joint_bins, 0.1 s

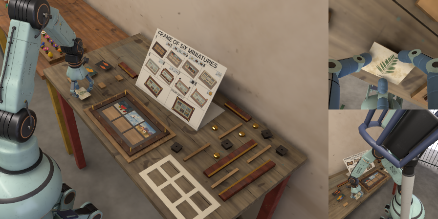R joints -22 21 117 -6 33 128, 376 160 29, 0 1 -100, -20 -98 -1, 50, tips 0 -29 146, 31 17 146, -31 17 146. Torso joints 220. Base. Camera -368 -891 1075, 58 43 -69, 61 -80 1

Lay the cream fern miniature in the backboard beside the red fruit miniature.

130 122 128 129 134 125 63 128 128 128 128 128 128 128 128 128 128 128 128 128
